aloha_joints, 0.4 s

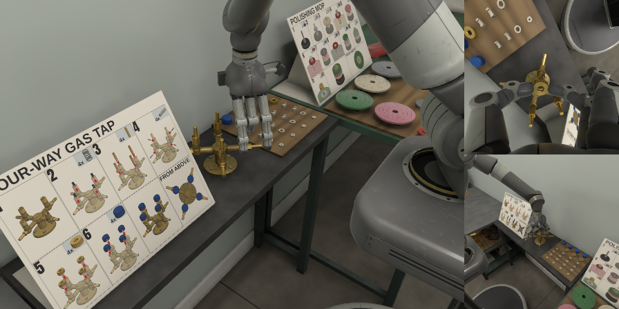R joints -34 36 -50 115 -127 -54 12, 542 -61 134, 0 0 -100, -81 59 -1, 24, tips 0 -26 158, 30 95 176, 0 21 160, -30 95 176. Torso joints 755. Base. Camera 8 666 727, 49 -62 -61, -79 -62 0
[-0.588, 0.637, -0.875, 2.001, -2.218, -0.951, 0.207, 0.16, 0.000, -0.026, 0.158, 0.030, 0.095, 0.176, 0.000, 0.021, 0.160, -0.030, 0.095, 0.176, 0.755, 0.000, 0.000, 0.000]

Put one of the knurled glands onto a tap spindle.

[-0.581, 0.646, -0.866, 2.001, -2.211, -0.942, 0.196, 0.06, 0.000, -0.022, 0.156, 0.030, 0.094, 0.176, 0.000, 0.013, 0.157, -0.030, 0.095, 0.176, 0.755, 0.000, 0.000, 0.000]
